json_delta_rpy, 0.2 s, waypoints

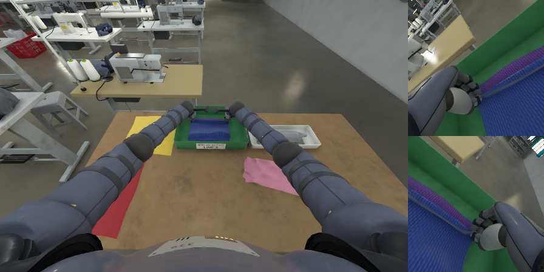R 740 -147 39, 4 0 -100, 100 0 4, 0, tips 15 45 122, 21 58 125, 4 57 124, -12 54 122, -27 56 110. L 747 70 38, 3 0 -100, -100 0 -3, 0, tips 16 -45 122, 20 -57 125, 4 -54 124, -12 -52 122, -28 -54 110. Base. Head 0 52. Camera 125 0 665, 61 0 -79, 0 -100 0

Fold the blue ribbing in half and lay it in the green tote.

{"right": {"position": {"x": 2.8, "y": 0.0, "z": -0.9}, "thumb": {"thumb_x": 0.5, "thumb_y": 0.5, "thumb_z": -1.0}, "index": {"index_x": -0.5, "index_y": -4.0, "index_z": -1.0}, "middle": {"middle_x": 0.0, "middle_y": 1.0, "middle_z": 0.5}, "ring": {"ring_x": 0.0, "ring_y": 4.0, "ring_z": 0.0}, "little": {"little_x": -1.0, "little_y": 4.0, "little_z": 0.0}}, "left": {"position": {"x": 2.8, "y": 0.7, "z": -1.0}, "thumb": {"thumb_x": 0.5, "thumb_y": -1.5, "thumb_z": -1.5}, "index": {"index_x": 0.0, "index_y": 4.5, "index_z": -2.0}, "middle": {"middle_x": 0.5, "middle_y": -1.5, "middle_z": -0.5}, "ring": {"ring_x": 0.0, "ring_y": -4.5, "ring_z": 0.0}, "little": {"little_x": 0.0, "little_y": -3.5, "little_z": 0.0}}}
